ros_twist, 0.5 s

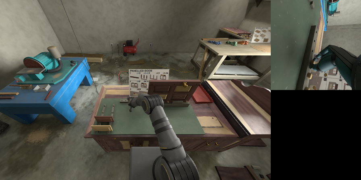R 634 187 49, 48 -42 -77, 67 74 2, 5, tips 13 27 105, 13 51 106, 6 38 53. Base. Head 0 45. Camera 21 159 807, 71 0 -71, 0 -100 0

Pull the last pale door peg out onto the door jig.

twist: {linear: {x: 0.000, y: 0.000, z: 0.000}, angular: {x: 0.00, y: 0.00, z: 0.00}}
gripper: {position: 0.016}
thumb: {thumb_x: -0.001, thumb_y: -0.015, thumb_z: 0.000}
index: {index_x: -0.002, index_y: 0.015, index_z: 0.000}
middle: {middle_x: 0.000, middle_y: 0.000, middle_z: 0.004}
cmd_vel: {linear: {x: 0.000, y: 0.000}, angular: {z: 0.000}}
head: {pan: 0.00, tilt: 0.00}
